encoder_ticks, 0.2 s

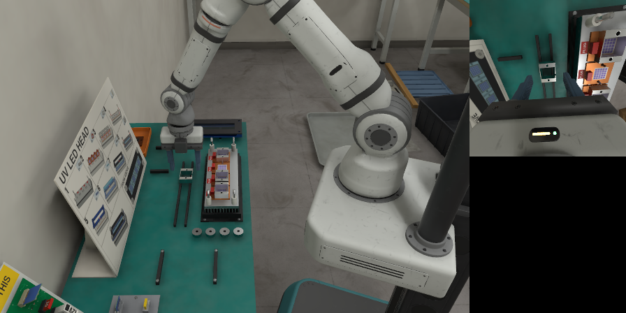R joints -1 40 112 0 28 -110, 554 10 859, 0 0 -100, -93 -36 0, 62. Torso joints 541. Base. Camera 86 811 1600, 29 -74 -61, -93 -36 -1
2035,2506,3320,2046,2366,798,62,541,0,0,2048

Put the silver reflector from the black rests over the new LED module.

2037,2525,3319,2046,2349,790,58,541,0,0,2048
